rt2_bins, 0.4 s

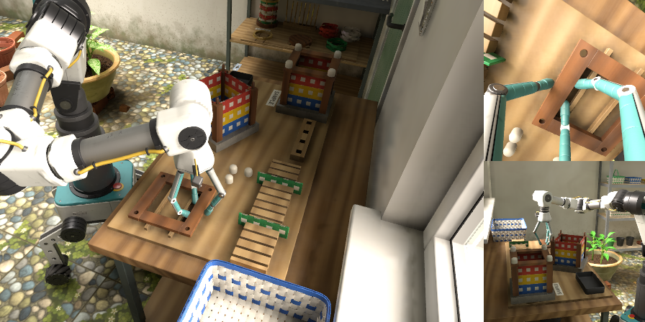R 367 -568 810, 0 0 -100, -86 51 0, 36, tips 0 -25 200, 20 13 200, -20 13 200. Base. Camera 330 -1150 1481, 17 73 -67, 98 -19 5

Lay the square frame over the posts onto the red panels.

0 128 128 128 128 128 128 197 128 164 111 95 105 109 160 105 108 128 128 128
